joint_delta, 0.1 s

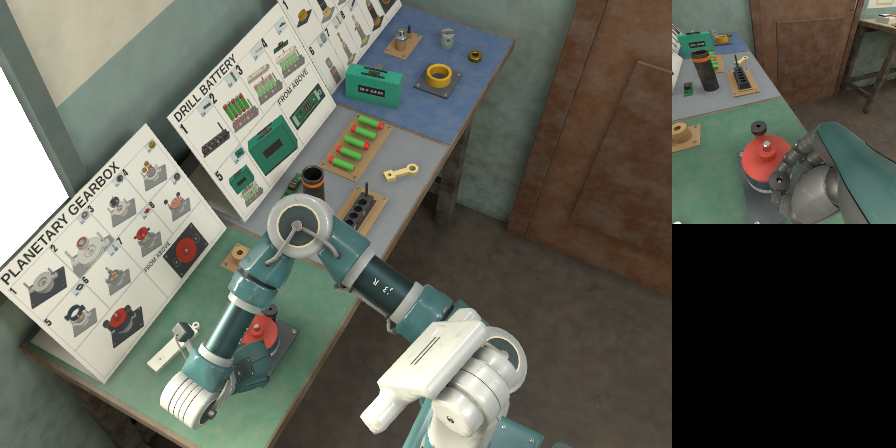R joints 109 9 -124 101 -79 106 45, 474 -100 86, 44 -37 -82, -65 -76 -1, 7, tips 11 32 123, 16 64 126, 6 44 63, -10 42 57, -22 41 52. Torso joints 668. Base. Camera 37 311 1265, 29 -51 -81, -88 -47 -2

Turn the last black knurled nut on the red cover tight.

R490495503464533513519493t510534485i506462480m500501499r500500500l500501499 B500500500
